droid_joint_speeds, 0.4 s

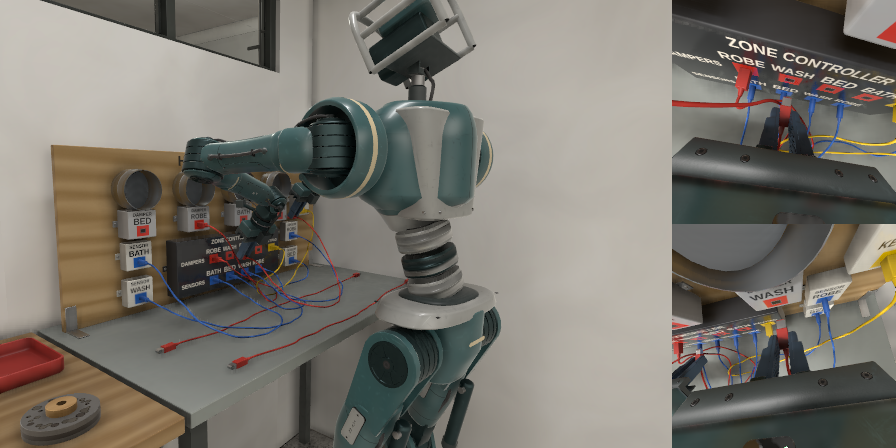R joints 106 34 -116 92 -106 50 -124, 615 -146 1036, 55 12 -82, 20 -98 0, 14. L joints 86 20 -108 90 -131 70 -86, 574 79 932, 56 10 -82, 18 -98 0, 14. Torso joints 452. Base. Camera -494 762 1188, 70 -70 -13, -71 -71 2

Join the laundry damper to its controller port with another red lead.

[-0.03, -0.07, 0.02, -0.13, 0.05, -0.01, -0.07, 1.00, -0.01, -0.02, 0.00, -0.12, 0.02, -0.06, -0.07, 1.00, 0.000, 0.000, 0.000, 0.000]
